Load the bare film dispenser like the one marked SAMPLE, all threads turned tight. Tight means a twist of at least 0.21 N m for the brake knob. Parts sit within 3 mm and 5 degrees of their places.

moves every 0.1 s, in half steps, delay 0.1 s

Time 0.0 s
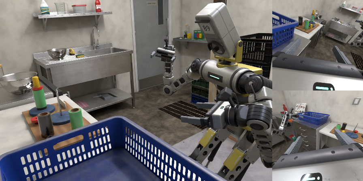C519 R535564567465510407409475532110e556630625 L543585429425516564564495577110e620632422

hold
R500496500 L500496500
R500486500e500486500 L500486500e500486500
R500474500e501474498 L500474500e500472500
R500462500e500462500 L500462500e500462500
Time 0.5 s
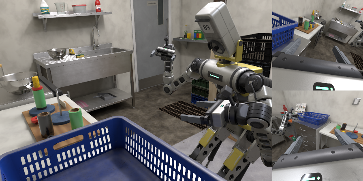C519 R535562567465510407409475532110e556629625 L543583429425516564564495577110e620630421

R500452500e496452505 L500454500e499456497
R500448500e496448507 L500448500e497452495
R500454500e499454504 L500454500e499456497
R500460500e500460500 L500460500e500460500
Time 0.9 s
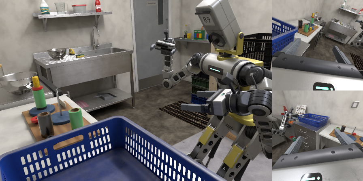C519 R535553567465510407409475532110e555619626 L543574429425516564564495577110e620621421

R500460500e500462500 L500460500e500460500
R500462500e501464498 L500462500e500462500
R500462500e501462498 L500462500e500462500
R500462500e501462498 L500462500e500460500
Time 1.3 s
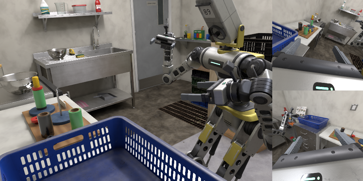C519 R535543567465510407409475532110e555610626 L543564429425516564564495577110e620612421

R500460500e501460498 L500460500e500460500
R500460500e501460498 L500460500e500460500
R500460500e503462499 L500460500e500460500
R500460500e503460499 L500460500e500460500
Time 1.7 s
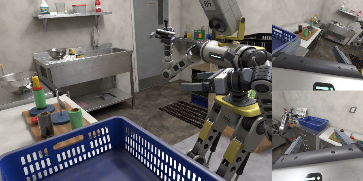C519 R535534567465510407409475532110e555602626 L543555429425516564564495577110e620604421

R500462500e501462498 L500462500e501460503
R500470500e504470493 L500470500e503466505
R500482500e505482491 L500482500e503476505
hold
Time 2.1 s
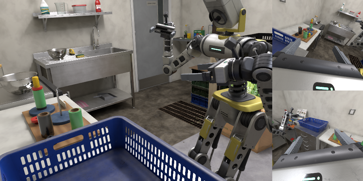C519 R535527567465510407409475532110e556594625 L543548429425516564564495577110e620595421

hold
hold
hold
L500498500
B502500501
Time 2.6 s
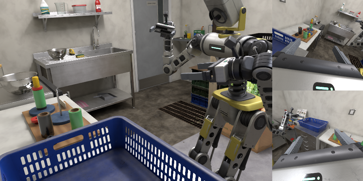C519 R535527567465510407409475532110e556593624 L543548429425516564564495577110e621594422

B509500504
B520500508
B532500513
B542501517
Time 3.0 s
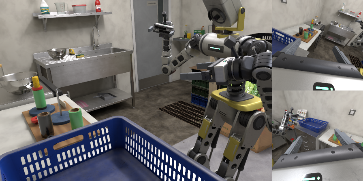C519 R533526566466510407408474531110e551593622 L542547427424516563563496577110e618594420

B551501521
L499500497 B558501524
L499500497 B563501526
B566502527
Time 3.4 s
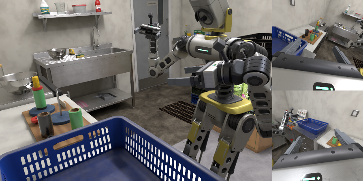C519 R509527552472510405407475525110e526593611 L528547414420516558558495581110e605594413

B566502527
B564502526
B560501525
B554501522
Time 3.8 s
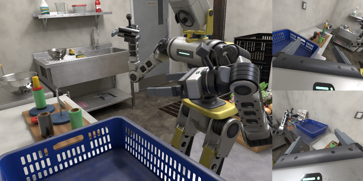C519 R481527532480510403405475517110e494593592 L511548396416516551551495586110e588594402

B546501519
L501500503 B537501515
R504498501 B526500511
L501498503 B514500506
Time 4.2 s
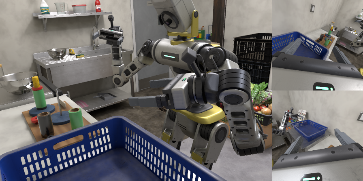C519 R462527517486510402404475511110e471593577 L499548383413516546546495589110e577594393

hold
hold
hold
hold
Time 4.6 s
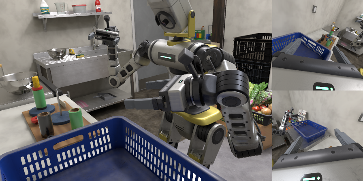C519 R459526514487510401404475510110e467593575 L498547381412516545545495589110e575594391

hold
hold
R488500486501506498500
R472500468502514494500
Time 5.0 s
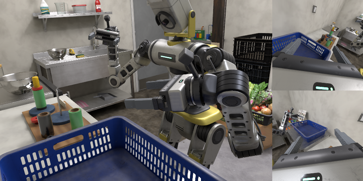C519 R459526514487510401404475511110e467593575 L498547381412516545545495589110e575594391

R459502451501524490500
R448502439502530488500
R442502433502532486500
R439502430502534486500e465438516
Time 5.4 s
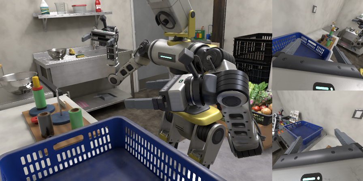C519 R451527504472513405405481525110e466589578 L498547381412516545545495589110e575594391

R440504432502536486500e459434504
R441510437502536486500e455440483
R443520442502536486500e455460458
R448530447502534486495
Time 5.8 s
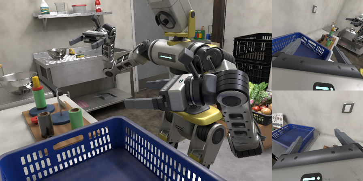C519 R440528491453518413412488545110e457575579 L498547381412516545545495589110e575594391

R452540453502534486500
R455550458502534486493
R459562466502534486500
R463570471502534486495
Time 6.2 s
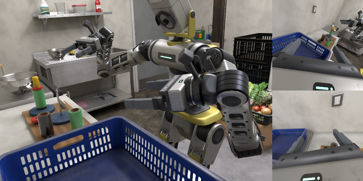C519 R427537479434527430427497568101e450574565 L498547381412516545545495589110e575594391

R466578476502534486500
R467582479502534486495e501518463
R469586479504534487500e492488480
R469584479504534487495e477448495
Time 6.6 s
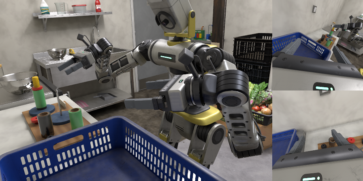C519 R421551474423535447444501583091e450579556 L498547381412516545545495589110e575594391

R468584483503534484500e471430491
R468584483503534484496e474442475
R470586482502534486500e484468457
R473586481502534486495e492490445
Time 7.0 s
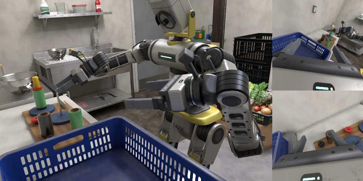C519 R413571469415545472470504595082e445568552 L498547381412516545545495589110e575594391

R473586481503534484500e494488439
R473586479503532484495e495482437
R475586479503532484500e498480434
R475586481503532484496e504482430
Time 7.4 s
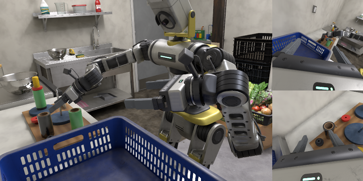C519 R406590465416555494496504600072e444565539 L498547381412516545545495589110e575594391

R475580481502532486500e509486427
R478574483502530488500e514494429
R485562489501520492500e513498447
R493546496501510496500e509496467
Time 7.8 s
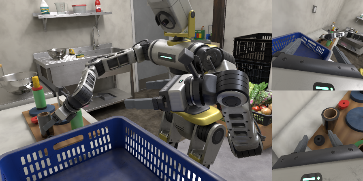C519 R401608461424563515520501598068e446562524 L498548381412516545545495589110e575594391

R498524499
hold
R500500500
hold
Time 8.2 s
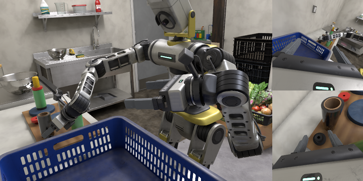C519 R400614460425564519525500597068e447561519 L498547381412516545545495589110e575594391

hold
R498514499
R494528500
R494540500
R493544502
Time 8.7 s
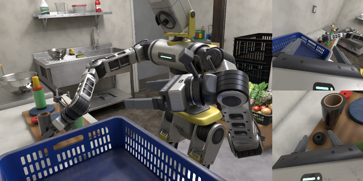C519 R399617460425564519524500597068e447563519 L498547381412516545545495589110e575594391

R496538501
R498526499e504506493
R500514500e501496492
R500504500e500496500
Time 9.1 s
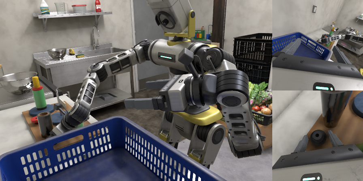C519 R398624460425564519524500597068e449566518 L498547381412516545545495589110e575594391

hold
R500500500501500498483
hold
hold
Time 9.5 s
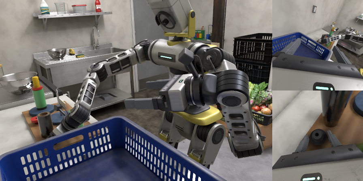C519 R398625460426564519524500597055e449566517 L498547381412516545545495589110e575594391

hold
R500500500500500500494
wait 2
R500478500
R500452500
R504424501500494500500
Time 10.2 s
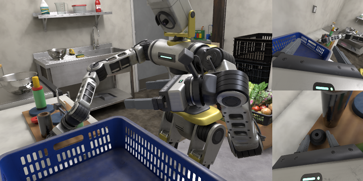C519 R398622460426564519524500597055e449565518 L498547381412516545545495589110e575594391

R510408501500486500500
R512396502500482500500
R513394504500480500500
R513396513500478500500
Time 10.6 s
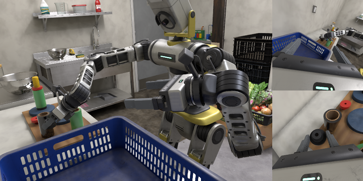C519 R401602460424564510514500599055e444555524 L498547381412516545545495589110e575594391

R508400526500476500500
R502414547500476500500
R495430568500474500500
R488454584500474500500e507476622
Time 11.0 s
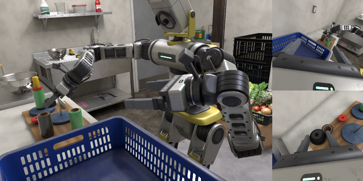C519 R402583466423564498498500600055e441545539 L498547381412516546545495589110e575594391

R482476595500476500500e519488630
R478492600500478500500e532500630
R478500602501480498500e544502625
R478500602500480500500
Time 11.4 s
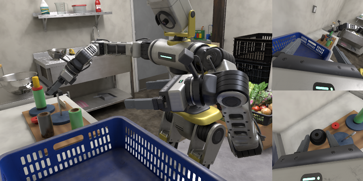C519 R398577489425564483477500597055e445542567 L498548381412516546545495589110e575594391

R478498600500480500500
R479500598500482500500
R481502591500482500500
R486508569500486500500
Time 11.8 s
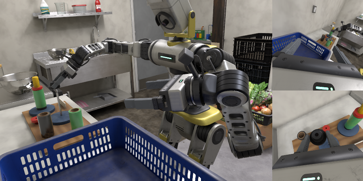C519 R394577507428564473465500594055e458544590 L498547381412516545545495589110e575594391

R490514545500492500500
R495512522
hold
hold
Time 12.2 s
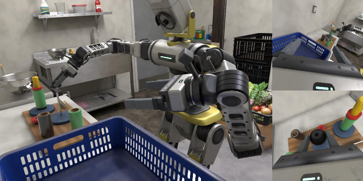C519 R392579518430564468458500591055e466545599 L498547381412516545545495589110e575594391

hold
hold
R501508498
R501518498500498500500
R501524498
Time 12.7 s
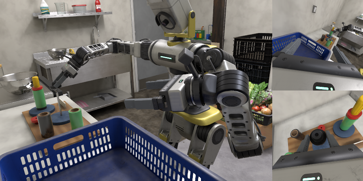C519 R392579518430564468459500591055e466546598 L498547381412516545545495589110e575594391

R499522502
R500522500
R500524500
R500526500
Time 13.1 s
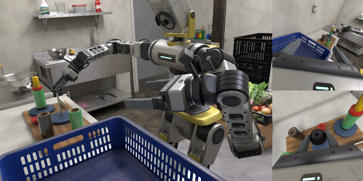C519 R392585518431564467458500591055e466546599 L498547381412516545545495589110e575594391

R500530500
R500546500
R500562500
R502574501
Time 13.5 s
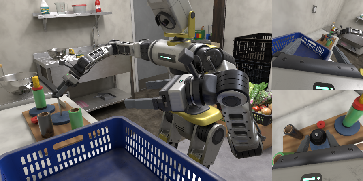C519 R392594518431564468458500591055e465547598 L498547381412516545545495589110e575594391

R502580501
R500580500e484510484
R500576500
R500558500
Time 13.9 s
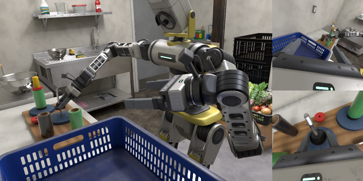C519 R392611518430564468458500591055e463550596 L498547381412516545545495589110e575594391

R502544501
R500528500
R500520500
R500510500
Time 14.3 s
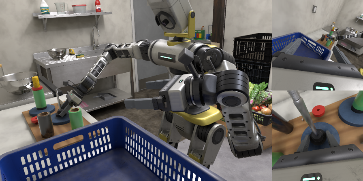C519 R392619518431564467458500591055e461553593 L498547381412516545545495589110e575594391

R500502500
hold
hold
R500502500500500500512
hold
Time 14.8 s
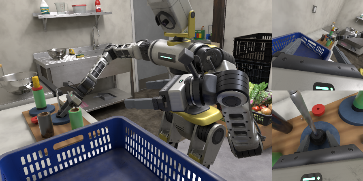C519 R392620518431564468458500591056e461553593 L498547381412516545545495589110e575594391

hold
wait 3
R513484506
R527468509
R542450499500496500500
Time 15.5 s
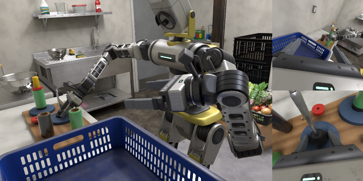C519 R393619518431564467458500591067e462553594 L498547381412516545545495589110e575594391

R552438483501492498500
R553434460501488498500
R550438443503484499500
R547442431503482499500
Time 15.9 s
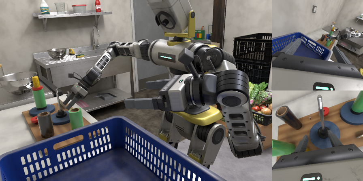C519 R403607515433565464453500588067e466550598 L498547381412516545545495589110e575594391

R549444427501482498505
R552452424501482498500e468490469
R552460424501482498513e464488461
R552478424501482498500e462490456
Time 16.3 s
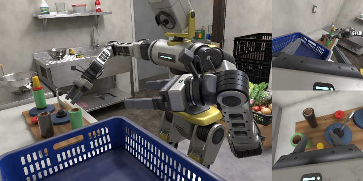C519 R414595500439566456442500581072e461548594 L498547381412516545545495589110e575594391

R550496430501484498500e463500450
R535514450501488498500
R519526475
R507520492
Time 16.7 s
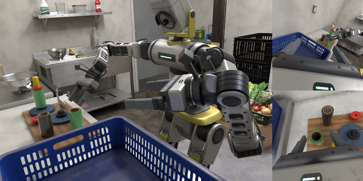C519 R424593486444567451433500575080e454548585 L498547381412516545545495589110e575594391

R501506496500498500503
hold
hold
R499500502
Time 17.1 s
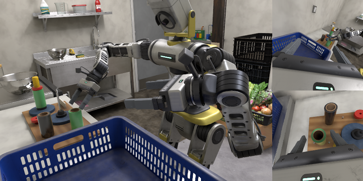C519 R425596484446567449432500573083e453549583 L498547381412516545545495589110e575594391

hold
hold
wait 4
R495522496
R492542491500502500496
